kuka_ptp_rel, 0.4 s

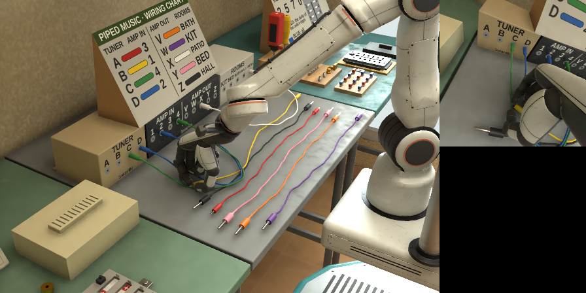R joints -38 2 128 -51 36 83, 489 275 1, -4 21 -98, 95 -30 -11, 5, tips 25 47 155, 25 86 156, 9 62 104, -14 57 89, -30 56 83. Torso joints 317. Base. Camera -146 1181 800, 45 -73 -52, -85 -53 0

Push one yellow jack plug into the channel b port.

PTP_REL {A1 0.08, A2 -0.15, A3 -0.10, A4 0.26, A5 0.18, A6 -0.46}
GRIP(7.2)
SET_index({index_x -0.2, index_y 1.4, index_z 0.4})
SET_middle({middle_x 0.0, middle_y 0.1, middle_z 1.4})
SET_ring({ring_x 0.1, ring_y 0.2, ring_z 4.2})
SET_little({little_x -0.3, little_y -0.2, little_z 1.4})
